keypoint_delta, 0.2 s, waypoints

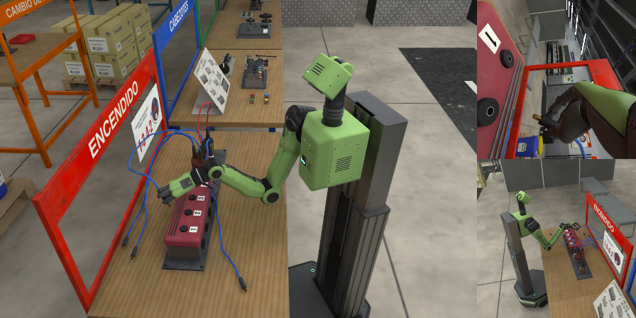R -312 950 1063, -77 59 25, -49 -28 -83, 9, tips 14 32 125, 30 54 126, 3 57 125, -13 54 122. Base. Camera 1149, -2 59 81, 100 3 0

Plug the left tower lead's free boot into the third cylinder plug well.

R527514508477467501489473514t505536484i489482492m502490495r501494497 B500500500
